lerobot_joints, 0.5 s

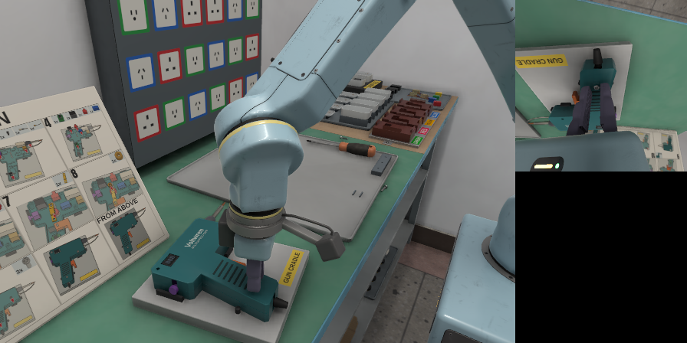R joints -35 35 18 105 -28 49 26, 396 370 68, 0 0 -100, -38 93 0, 14. Torso joints 412. Base. Camera 200 674 414, 48 -75 -46, -84 -55 1
{"j1.pos": -35.2, "j2.pos": 34.9, "j3.pos": 17.6, "j4.pos": 105.3, "j5.pos": -27.9, "j6.pos": 48.7, "j7.pos": 26.3, "grip.pos": 20, "t1.pos": 411.7, "forward.pos": 0.0, "left.pos": 0.0, "turn_left.pos": 0.0}

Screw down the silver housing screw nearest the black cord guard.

{"j1.pos": -25.1, "j2.pos": 36.9, "j3.pos": 32.1, "j4.pos": 106.8, "j5.pos": -41.4, "j6.pos": 51.2, "j7.pos": -26.8, "grip.pos": 20, "t1.pos": 411.6, "forward.pos": 0.0, "left.pos": 0.0, "turn_left.pos": 0.0}
